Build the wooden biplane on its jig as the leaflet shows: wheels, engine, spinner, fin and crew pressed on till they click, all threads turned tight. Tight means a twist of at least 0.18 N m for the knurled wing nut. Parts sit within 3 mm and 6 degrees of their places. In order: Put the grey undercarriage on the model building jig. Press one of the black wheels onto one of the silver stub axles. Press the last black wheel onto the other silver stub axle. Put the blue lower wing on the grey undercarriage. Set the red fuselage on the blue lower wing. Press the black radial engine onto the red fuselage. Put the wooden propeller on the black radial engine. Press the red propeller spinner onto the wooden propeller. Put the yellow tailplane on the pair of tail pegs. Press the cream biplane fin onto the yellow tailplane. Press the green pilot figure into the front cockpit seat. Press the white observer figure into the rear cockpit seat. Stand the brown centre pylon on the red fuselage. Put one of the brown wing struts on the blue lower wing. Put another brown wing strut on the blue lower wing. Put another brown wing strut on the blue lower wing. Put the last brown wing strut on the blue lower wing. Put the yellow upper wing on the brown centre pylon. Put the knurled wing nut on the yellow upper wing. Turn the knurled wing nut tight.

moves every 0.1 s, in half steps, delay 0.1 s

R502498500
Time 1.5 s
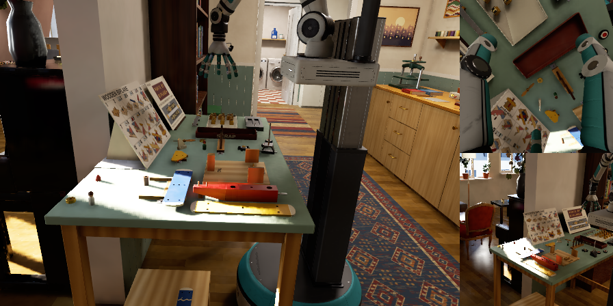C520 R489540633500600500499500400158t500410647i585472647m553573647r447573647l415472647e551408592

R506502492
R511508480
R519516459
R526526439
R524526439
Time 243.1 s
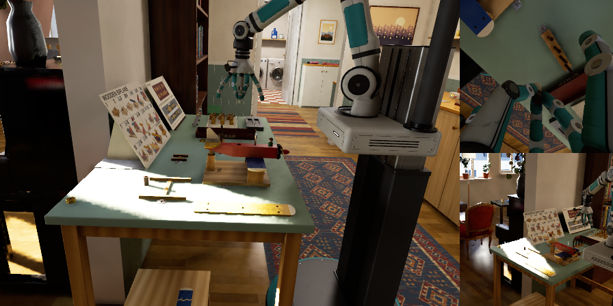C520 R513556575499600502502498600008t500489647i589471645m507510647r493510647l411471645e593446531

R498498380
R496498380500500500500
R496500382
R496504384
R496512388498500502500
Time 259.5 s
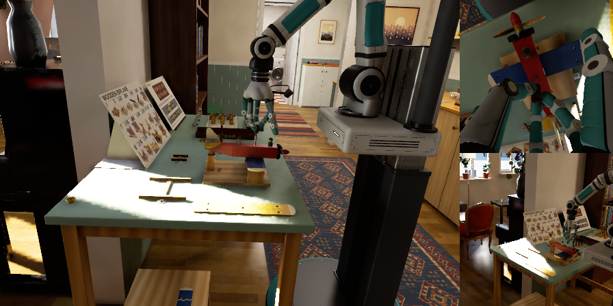C520 R526570511499600499403499475012t500486647i592470644m509511647r492511646l411471645e605443519

R500508502m496494497r502497498
R502506502
R504504502
hold
R502500502
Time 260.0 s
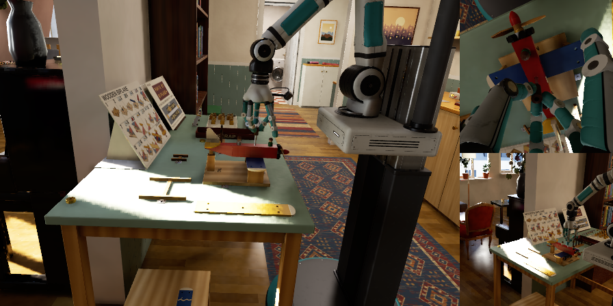C520 R526572511499600499403499475012t500487646i592470644m508511647r492512646l411471645e604444519

R502500500
R500500500
hold
R500500502
R500500504
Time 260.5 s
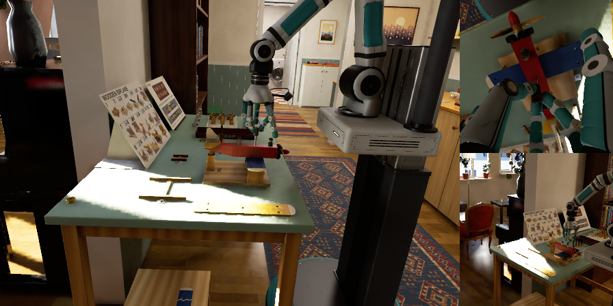C520 R526572511499600499403499475012t500487646i592470644m508511647r492512646l411471645e603444519

R500500504
R502502504
hold
hold
R502500502
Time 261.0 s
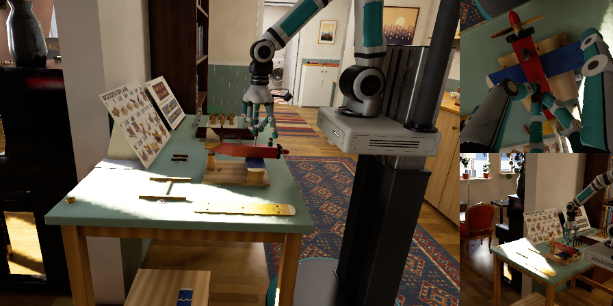C520 R525572512499600499403499475012t500487646i592470644m508511647r492512646l411471645e603444519

hold
R502500500
hold
hold
hold
R500498504496500498500
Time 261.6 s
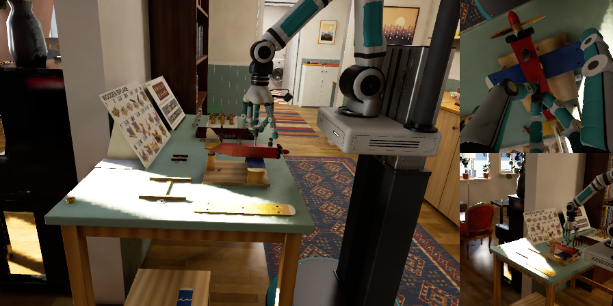C520 R526573511499600499403499475012t500487646i592470644m508511647r492512646l411471645e603444519

R498498506494500496500
hold
R502498502
R504498500
hold
